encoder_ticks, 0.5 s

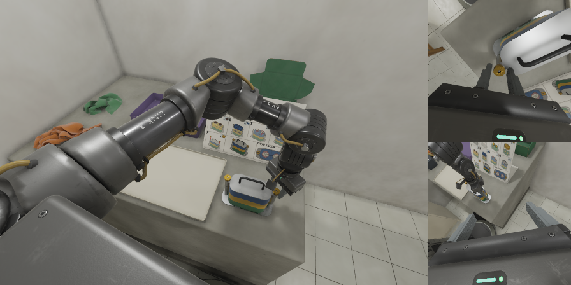R joints 110 81 -79 136 -63 16 -73, 433 -313 426, 45 55 -71, 77 -63 0, 110. L joints 92 -7 -111 80 -70 6 142, 498 -28 138, 0 0 -100, 58 82 0, 33. Torso joints 834. Base. Camera 123 34 710, 62 29 -73, 43 -90 0
3300,2969,1147,3591,1335,2236,1220,110,3096,1971,785,2960,1257,2111,3666,33,834,0,0,2048

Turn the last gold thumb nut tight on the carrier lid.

3300,2969,1146,3591,1335,2235,1221,110,3095,1971,786,2961,1257,2110,3667,16,834,0,0,2048
